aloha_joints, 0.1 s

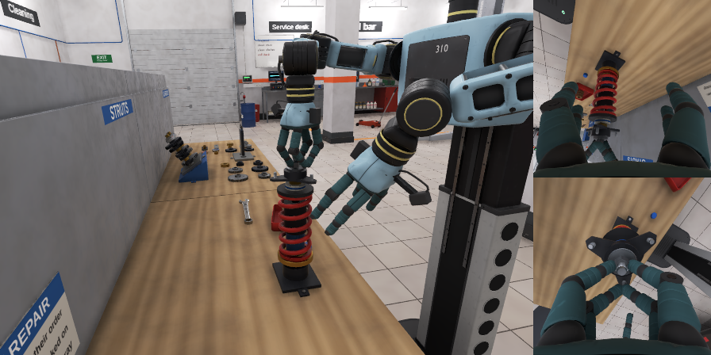R joints 99 3 -101 74 101 -83 -137, 478 52 1079, 0 0 -100, -90 -44 0, 12, tips 18 -14 130, 19 14 130, -19 5 127, -19 -5 126. L joints 108 77 -124 121 -83 44 68, 447 220 1030, 26 -45 -86, 86 50 0, 112, tips 19 66 131, 19 -66 131, -19 -66 131, -19 66 131. Torso joints 808. Base. Camera 696 687 1264, -20 -93 -31, -97 22 -3
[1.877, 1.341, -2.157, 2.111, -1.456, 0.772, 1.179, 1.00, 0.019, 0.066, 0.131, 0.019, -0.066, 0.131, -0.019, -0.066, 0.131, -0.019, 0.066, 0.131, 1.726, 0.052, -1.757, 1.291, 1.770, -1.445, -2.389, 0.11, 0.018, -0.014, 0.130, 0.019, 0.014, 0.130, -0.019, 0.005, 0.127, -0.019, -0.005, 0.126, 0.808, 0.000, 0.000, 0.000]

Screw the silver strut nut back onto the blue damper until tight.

[1.877, 1.342, -2.158, 2.112, -1.457, 0.771, 1.179, 1.00, 0.019, 0.066, 0.131, 0.019, -0.066, 0.131, -0.019, -0.066, 0.131, -0.019, 0.067, 0.130, 1.725, 0.037, -1.759, 1.258, 1.775, -1.447, -2.163, 0.00, 0.018, 0.007, 0.120, 0.019, -0.016, 0.113, -0.019, -0.014, 0.115, -0.019, 0.014, 0.115, 0.808, 0.000, 0.000, 0.000]
